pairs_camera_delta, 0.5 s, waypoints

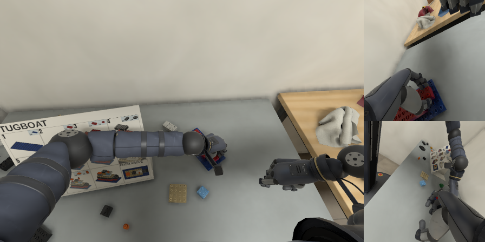R 291 208 538, 0 60 80, -99 -11 9, 22, tips 17 21 106, 17 72 107, 6 43 74, -10 40 66, -21 39 59. L 130 142 685, 4 60 80, -82 48 -32, 26, tips 14 -26 124, 24 -67 125, 6 -67 125, -10 -43 56, -22 -42 50. Base. Camera 666, 0 -61 -79

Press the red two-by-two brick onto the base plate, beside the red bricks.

R: position x=+0 y=+0 z=+0 grip=+1 thumb thumb_x=+0 thumb_y=+0 thumb_z=+0 index index_x=+0 index_y=+0 index_z=+0 middle middle_x=+0 middle_y=+1 middle_z=+0 ring ring_x=+0 ring_y=+0 ring_z=+0 little little_x=+0 little_y=+0 little_z=+0 | L: position x=-4 y=+0 z=+6 rotation rx=-0.5 ry=-0.9 rz=-1.1 grip=-15 thumb thumb_x=+3 thumb_y=-28 thumb_z=-10 index index_x=-2 index_y=+13 index_z=-4 middle middle_x=-1 middle_y=+15 middle_z=-6 ring ring_x=+0 ring_y=+0 ring_z=+0 little little_x=+0 little_y=+0 little_z=+0 | base forward=+0 left=+0 turn_left=+0.0
